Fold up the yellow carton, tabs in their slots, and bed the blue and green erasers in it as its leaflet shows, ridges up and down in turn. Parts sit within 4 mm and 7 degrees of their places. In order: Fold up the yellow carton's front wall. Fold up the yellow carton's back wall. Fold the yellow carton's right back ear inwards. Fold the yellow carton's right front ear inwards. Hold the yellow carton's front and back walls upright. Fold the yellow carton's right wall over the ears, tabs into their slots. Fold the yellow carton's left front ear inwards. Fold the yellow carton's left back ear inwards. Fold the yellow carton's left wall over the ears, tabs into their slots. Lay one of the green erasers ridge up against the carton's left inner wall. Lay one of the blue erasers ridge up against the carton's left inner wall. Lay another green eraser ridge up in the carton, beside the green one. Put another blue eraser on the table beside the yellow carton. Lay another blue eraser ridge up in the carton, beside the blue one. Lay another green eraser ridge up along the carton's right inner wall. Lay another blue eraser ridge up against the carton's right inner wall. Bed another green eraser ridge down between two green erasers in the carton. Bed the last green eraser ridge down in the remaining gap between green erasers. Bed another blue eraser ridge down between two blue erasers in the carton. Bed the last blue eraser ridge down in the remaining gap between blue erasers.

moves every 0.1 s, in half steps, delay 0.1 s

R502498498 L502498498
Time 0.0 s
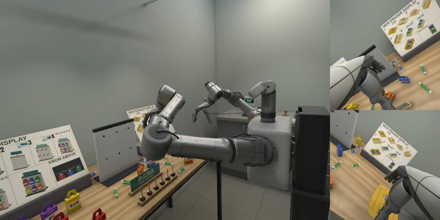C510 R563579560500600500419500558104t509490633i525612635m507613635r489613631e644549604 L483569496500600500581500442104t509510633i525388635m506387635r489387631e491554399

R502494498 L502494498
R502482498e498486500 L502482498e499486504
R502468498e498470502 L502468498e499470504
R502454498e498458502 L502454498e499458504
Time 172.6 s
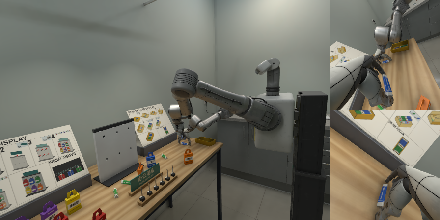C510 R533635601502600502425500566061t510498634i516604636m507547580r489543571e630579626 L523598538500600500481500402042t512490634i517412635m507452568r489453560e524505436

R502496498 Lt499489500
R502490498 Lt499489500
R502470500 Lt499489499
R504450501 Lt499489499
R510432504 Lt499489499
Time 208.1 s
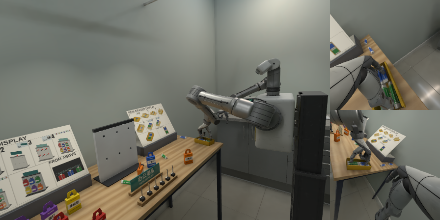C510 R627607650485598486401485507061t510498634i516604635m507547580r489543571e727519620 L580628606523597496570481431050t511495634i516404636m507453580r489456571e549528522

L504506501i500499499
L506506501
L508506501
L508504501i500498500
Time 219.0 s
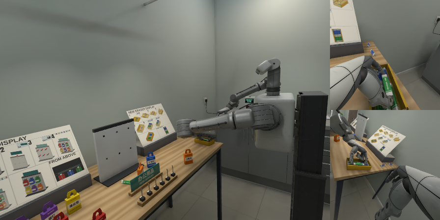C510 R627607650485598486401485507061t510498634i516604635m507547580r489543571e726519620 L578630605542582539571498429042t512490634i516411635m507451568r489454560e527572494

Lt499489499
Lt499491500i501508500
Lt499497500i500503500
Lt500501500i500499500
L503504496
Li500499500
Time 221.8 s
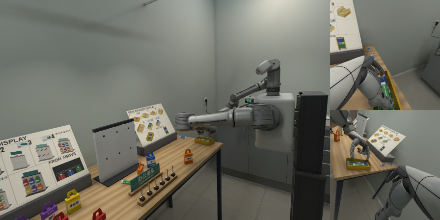C510 R627607650485598486401485507061t510498634i516604635m507547580r489543571e727519620 L578619604542582539571497429050t511495634i516403635m507453580r489456571e525562494

L495448493t499504500i500496500
L492396489t499507500i500493500e489418494
Re497502504 L490364486t498510500i500490500e489386490
L490360486t499508500i500492500e494382485
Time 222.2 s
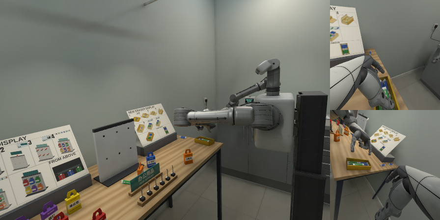C510 R627607650485598486401485507061t510498634i516604635m507547580r489543571e726519620 L577602603542582539571497429061t510502634i516396636m507453580r489456571e523549492

L490356486500498500500e501382482
L490354486e508378477
L490354486
L486358484498500502500
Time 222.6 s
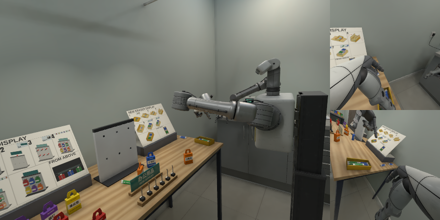C510 R627607650485598486401485507061t510498634i516604635m507547580r489543571e727519620 L575573601542582540572497430068t509506634i516391635m507453580r489456571e524525487

L474364472498498502500
L457382455500496502500e506418436
L432424430500492500500e490450411
L409464408498490500500e477482391
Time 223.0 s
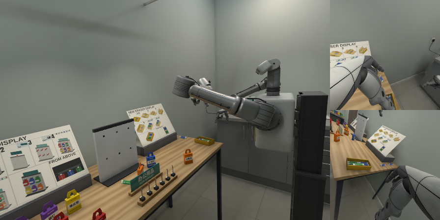C510 R627607650484598486401485507061t510498634i516604635m507547580r489543571e726519620 L566550592540582541574497433068t509506634i516391635m507453580r489456571e525509473

L397490398498490502500e475502380
L395498398498490502500e481508379
L399502399498490502500e489510383
L401502399498490502500e496510384
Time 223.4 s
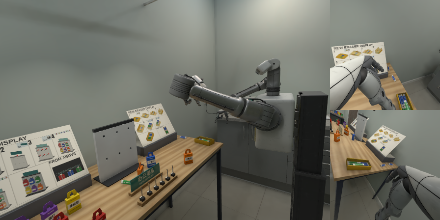C510 R627607650485598486401485507061t510498634i516604635m507547580r489543571e726519620 L545549572537583543579497438068t509506634i516391635m507453580r489456571e521510447

L399500399498490502500e504510385
L397502398498488500500e512512390
L397500398498488500500e519512398
L397500398498490502500e523512405
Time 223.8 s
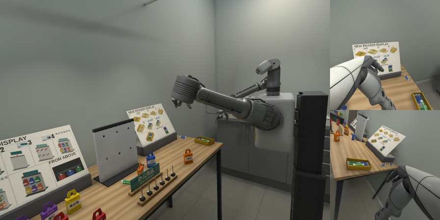C510 R627607650484598486401485507061t510498634i516604635m507547580r489543571e726519620 L525549551533583545583497445068t509506634i516391635m507453580r489456571e524512423

L399500399498490502500e526512413
L399498399498490502500e529510422
L399498399498488502500
L399498399498488502500
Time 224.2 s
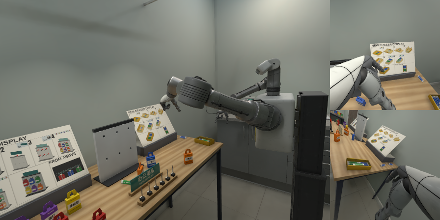C510 R627607650484598486401485507061t510498634i516604635m507547580r489543571e726520620 L504549530529584547587497451068t509506634i516391635m507453580r489456571e530514406

L399498399498488502500
L399498399498490502500
L399500401498490502500
L400500401498488502500e516502474
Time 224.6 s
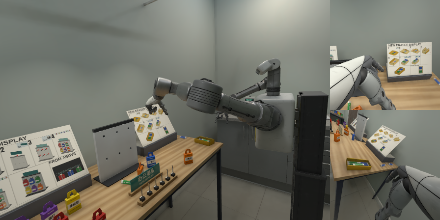C510 R627607650484598486401485507061t510498634i516604635m507547580r489543571e726520620 L483549509525584548590497458068t509506634i516391635m507453580r489456571e536517395

L399498399498488502500
L401496399498488502500
L400498401498488502500
L400500403498488502500
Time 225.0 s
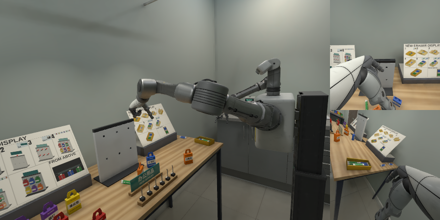C510 R627607650485598486401485507061t510498634i516604635m507547580r489543571e726519620 L462549489521585549594497465068t509506634i516391635m507453580r489456571e538518392

L404512406498490502500
L413530413498490502500e488510512
L438564435498492502500e489514508
L464592462498494502500
